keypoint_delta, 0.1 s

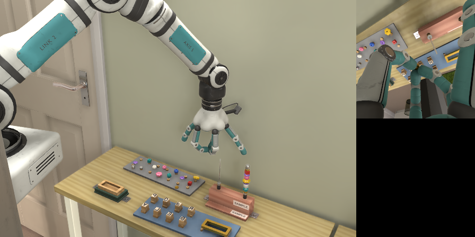R 97 655 1101, -1 100 0, -41 0 -91, 7, tips 0 -11 132, 100 -32 140, 7 10 132, -7 10 132, -98 -32 140. Base. Camera 832, 0 44 90, 100 0 0

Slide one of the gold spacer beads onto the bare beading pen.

R525501484499501496502501504t500502498i499501501m498498498r502498498l500500500 B500500500
